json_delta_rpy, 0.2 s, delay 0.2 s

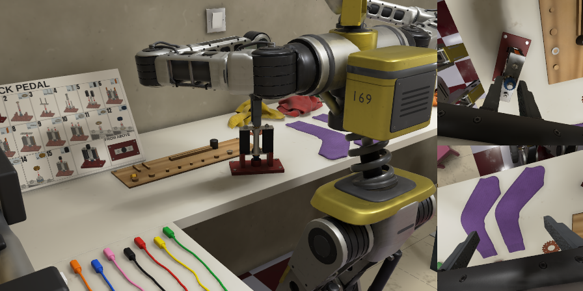R 299 -291 1052, 0 0 -100, 0 100 0, 110. L 306 56 970, 0 0 -100, 88 -47 0, 26. Base. Camera -619 805 1347, 78 -52 -36, -57 -82 -3

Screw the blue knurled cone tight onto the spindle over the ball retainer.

{"left": {"rotation": {"roll": 0.0, "pitch": -0.1, "yaw": 25.7}}}
